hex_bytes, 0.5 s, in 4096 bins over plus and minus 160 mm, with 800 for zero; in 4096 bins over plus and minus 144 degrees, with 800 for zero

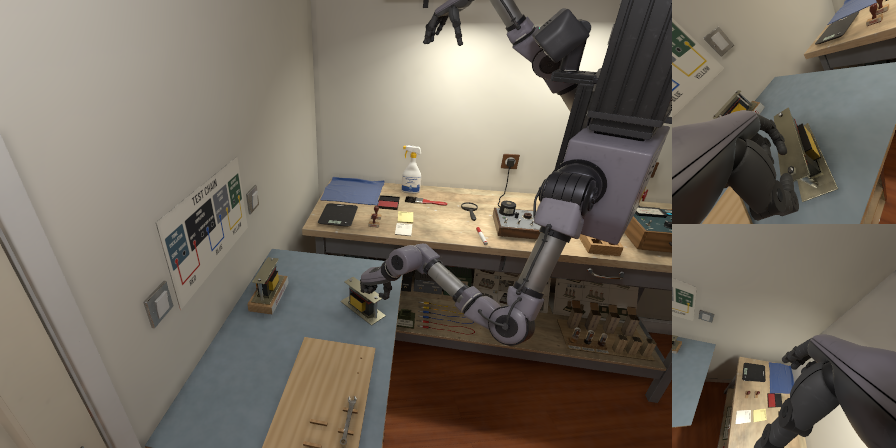R 343 130 1396, 0 100 0, -74 0 67, 96, tips 15 -12 123, 26 105 124, 5 106 125, -16 106 122, -40 102 103. L 116 854 1011, -1 100 0, 77 0 -64, 14, tips 16 -26 108, 23 -67 109, 5 -44 74, -11 -40 66, -27 -38 59. Base. Camera 1857, -1 50 87, 100 2 0

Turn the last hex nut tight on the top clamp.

80080080080080080000080080080080080080080080080080080080080080080093A98D476800800800B2E80084C7FF8037B2800800800800800800800800800800800800800
